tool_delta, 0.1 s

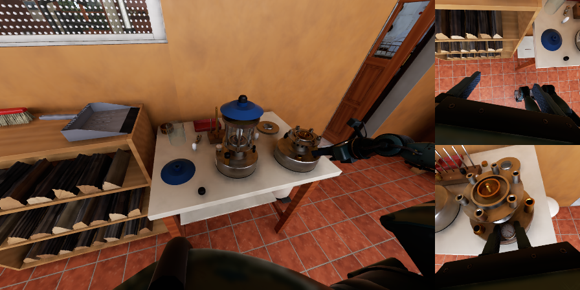R 409 397 432, -29 70 65, 91 0 41, 29. L -436 200 110, 1 91 42, 100 0 -3, 110. Base. Camera 491, 0 64 77, 100 0 0

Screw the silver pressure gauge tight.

R499502501485500515489 L501500500500500500500 B500500500
